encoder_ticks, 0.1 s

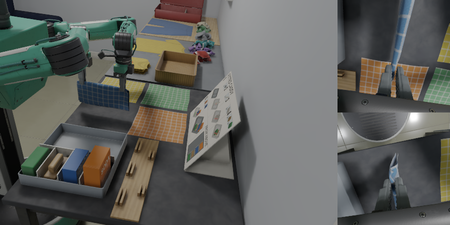R joints 110 3 -91 118 -72 81 -67, 324 95 970, 1 0 -100, -1 100 0, 8. L joints 97 33 -85 110 99 -96 78, 510 95 970, 0 0 -100, 0 100 0, 8. Torso joints 533. Base. Camera 820 -914 1523, -8 84 -53, 98 16 11
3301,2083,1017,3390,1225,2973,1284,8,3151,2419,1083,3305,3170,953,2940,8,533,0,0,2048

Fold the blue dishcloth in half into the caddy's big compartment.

3301,2083,1017,3390,1225,2973,1284,7,3151,2418,1083,3305,3170,953,2940,7,533,0,0,2006
